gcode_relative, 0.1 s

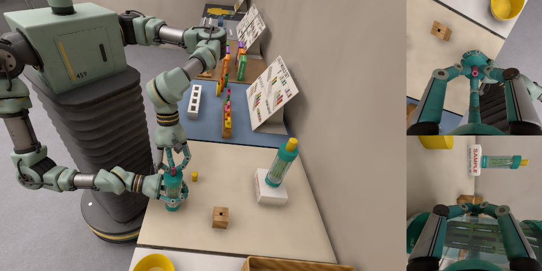R 554 3 863, 77 61 -17, 42 -30 86, 3, tips 0 -9 142, 3 0 138, -14 7 140. L 529 -28 1004, 25 -17 -95, 2 -98 17, 15, tips 0 17 145, 13 -8 144, -13 -7 144. Base. Camera 825 -288 1511, -43 59 -68, 76 64 7

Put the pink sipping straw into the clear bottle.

T1 G91 G1 X0.0 Y-0.4 Z0.0 A0.0 B0.0 C0.0 S11.8
T2 G91 G1 X-3.7 Y18.5 Z7.4 A0.3 B-0.3 C1.1 S43.0
